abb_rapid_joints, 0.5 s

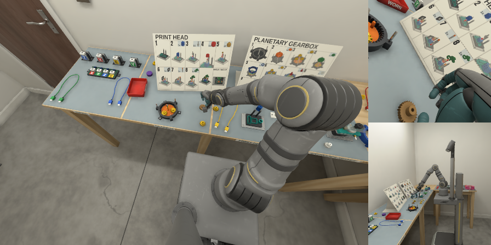R joints 18 21 33 128 -27 -4 5, 456 146 69, 4 1 -100, 85 53 4, 15, tips 14 20 90, 14 59 92, 6 36 62. Torso joints 594. Base. Camera 2 171 685, 46 9 -89, 19 -98 0
MoveAbsJ [17.6,21.3,33.3,128.2,-26.8,-4.0,4.9], vmax, fine, tool0;
g_MoveTo 15.2;
Set_thumb [13.9,19.8,90.1];
Set_index [14.5,58.8,91.7];
Set_middle [5.7,36.4,62.1];
Set_torso [594.4];
Set_base [0.0,0.0,0.0];

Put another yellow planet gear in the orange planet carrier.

MoveAbsJ [58.2,48.7,62.9,120.8,-48.4,11.2,-14.1], vmax, fine, tool0;
Set_thumb [14.0,19.7,90.1];
Set_index [14.5,58.9,91.7];
Set_middle [5.7,36.4,62.2];
Set_base [0.0,0.2,0.0];
